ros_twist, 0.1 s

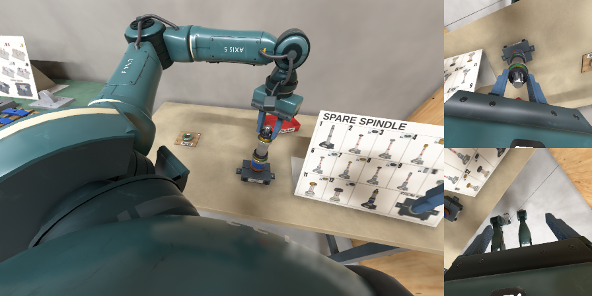R 387 -155 275, 0 0 -100, 0 -100 0, 110. L 420 211 226, 0 0 -100, -7 100 0, 38. Base. Head 46 46. Camera 85 58 510, 48 50 -72, 72 -69 0

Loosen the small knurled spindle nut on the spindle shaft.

right_twist: {linear: {x: 0.000, y: 0.000, z: 0.000}, angular: {x: 0.00, y: 0.00, z: 0.00}}
right_gripper: {position: 0.110}
left_twist: {linear: {x: 0.000, y: 0.000, z: 0.000}, angular: {x: 0.00, y: 0.00, z: 2.21}}
left_gripper: {position: 0.028}
cmd_vel: {linear: {x: 0.000, y: 0.000}, angular: {z: 0.00}}
head: {pan: 0.00, tilt: 0.00}
